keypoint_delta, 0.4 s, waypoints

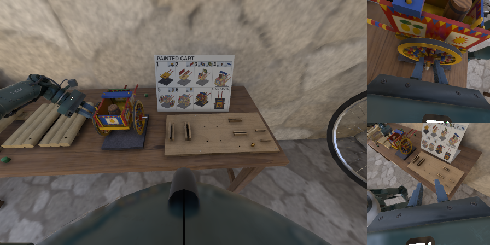R 392 171 216, -58 64 50, 65 -1 76, 30. L -395 438 440, 64 76 3, 4 0 -100, 24. Base. Head 0 48. Camera 545, 0 74 67, 100 0 0

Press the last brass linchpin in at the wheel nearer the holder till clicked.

R498511504 L495492499499501502500500502 B500499500
